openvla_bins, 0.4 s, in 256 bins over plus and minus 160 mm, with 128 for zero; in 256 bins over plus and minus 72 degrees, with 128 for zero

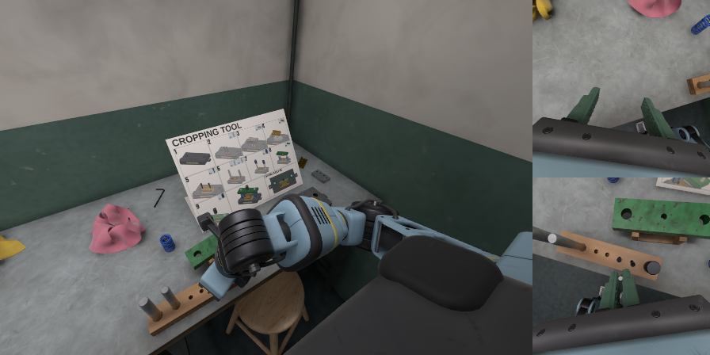R -99 219 448, -33 61 72, 49 -54 69, 6. L -468 282 285, -5 40 92, 99 -6 8, 68. Base. Head -32 39. Camera 544, 0 -78 -63

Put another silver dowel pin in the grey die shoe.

207 112 148 125 168 157 1 128 128 128 128 128 128 157 128 128 128 128 128
